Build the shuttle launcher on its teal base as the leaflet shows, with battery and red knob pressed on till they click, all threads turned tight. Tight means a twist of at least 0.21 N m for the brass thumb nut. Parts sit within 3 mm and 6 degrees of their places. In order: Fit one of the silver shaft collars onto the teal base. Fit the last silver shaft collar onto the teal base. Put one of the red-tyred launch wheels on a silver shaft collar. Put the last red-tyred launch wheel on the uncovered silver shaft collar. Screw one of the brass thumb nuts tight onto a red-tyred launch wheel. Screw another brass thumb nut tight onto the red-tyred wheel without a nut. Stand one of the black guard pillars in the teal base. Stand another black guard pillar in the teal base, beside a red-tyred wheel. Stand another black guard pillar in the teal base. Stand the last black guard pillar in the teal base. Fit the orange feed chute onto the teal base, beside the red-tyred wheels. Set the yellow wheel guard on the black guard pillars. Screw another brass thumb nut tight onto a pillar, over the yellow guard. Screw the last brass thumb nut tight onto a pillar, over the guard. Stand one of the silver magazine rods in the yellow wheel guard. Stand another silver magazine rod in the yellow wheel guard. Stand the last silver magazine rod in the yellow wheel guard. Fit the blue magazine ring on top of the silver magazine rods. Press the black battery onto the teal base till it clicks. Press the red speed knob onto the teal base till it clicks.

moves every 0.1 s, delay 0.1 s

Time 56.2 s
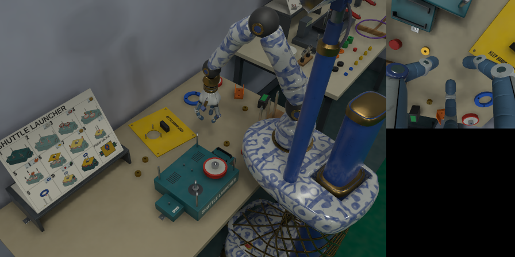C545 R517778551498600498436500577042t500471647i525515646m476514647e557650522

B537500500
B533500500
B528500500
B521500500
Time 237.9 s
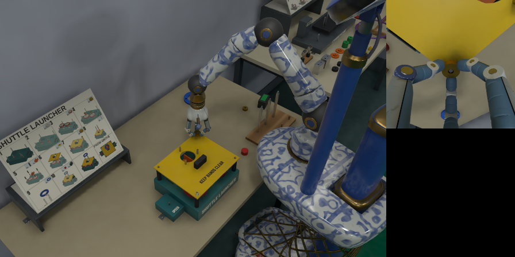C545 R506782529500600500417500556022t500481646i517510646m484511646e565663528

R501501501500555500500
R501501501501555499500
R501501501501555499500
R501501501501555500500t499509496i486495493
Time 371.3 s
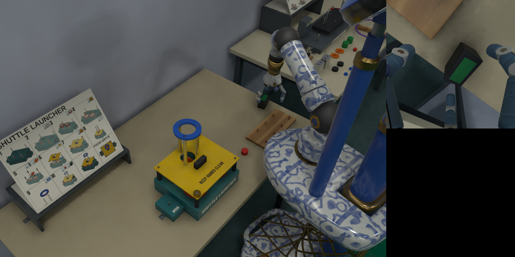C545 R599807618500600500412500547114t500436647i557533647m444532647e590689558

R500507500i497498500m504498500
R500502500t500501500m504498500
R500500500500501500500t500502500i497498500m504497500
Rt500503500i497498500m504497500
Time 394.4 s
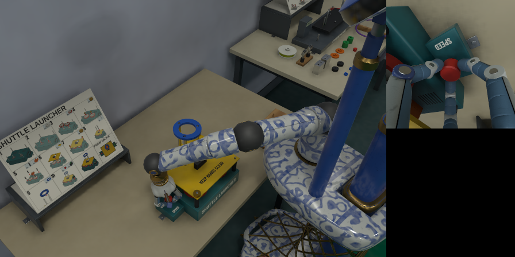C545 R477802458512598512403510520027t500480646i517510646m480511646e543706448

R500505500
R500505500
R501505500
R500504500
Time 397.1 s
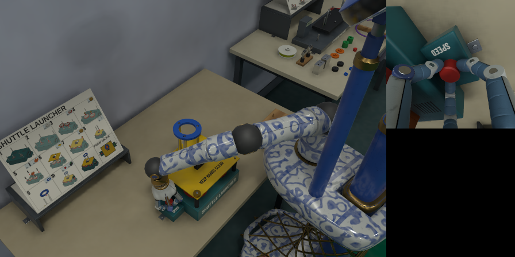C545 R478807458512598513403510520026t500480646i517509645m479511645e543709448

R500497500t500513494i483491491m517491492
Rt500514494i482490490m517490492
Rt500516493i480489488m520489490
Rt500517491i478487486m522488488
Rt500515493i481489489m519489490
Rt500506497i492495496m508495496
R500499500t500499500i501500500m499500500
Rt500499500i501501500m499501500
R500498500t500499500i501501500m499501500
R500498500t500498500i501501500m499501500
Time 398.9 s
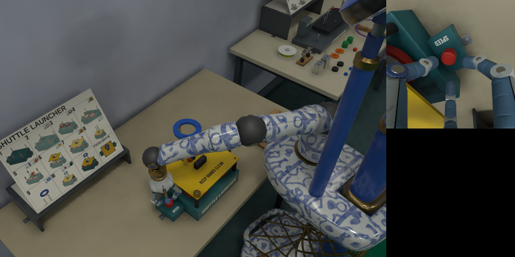C545 R475791455510599510402507520042t500471647i525514646m474515646e545699449

R497456484497500503500m500500501
R498464486498500502500
R499472489498500501500
R499479492498500501500
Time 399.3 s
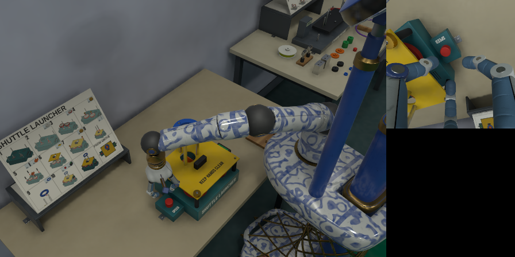C545 R474770448505600505402504520042t500471647i525514646m474515647e550687448

R499487495
R499493498
hold
R500500500
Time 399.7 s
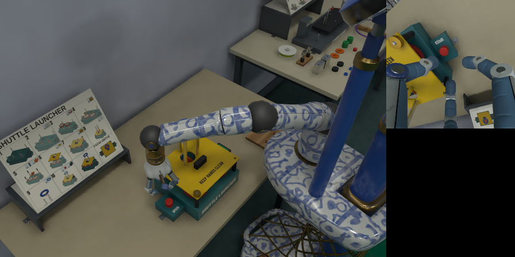C545 R473765446504600504402503520042t500471647i525514646m474515647e550686448

hold
hold
hold
hold
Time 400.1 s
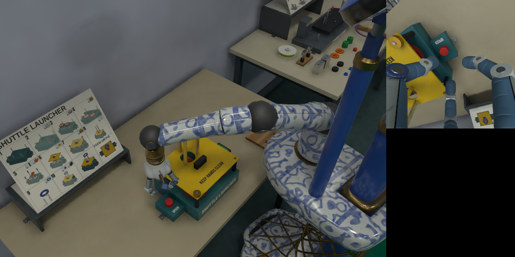C545 R473765446504600504402503520042t500471647i525514646m474515647e550686448

hold
hold
hold
hold
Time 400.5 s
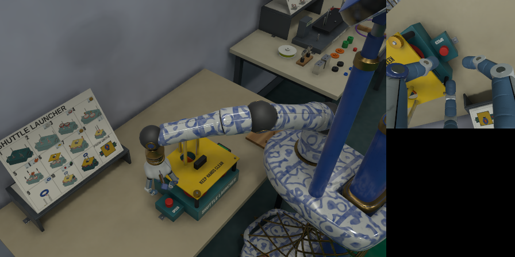C545 R473765446504600504402503520042t500471647i525514646m474515647e550686448

done
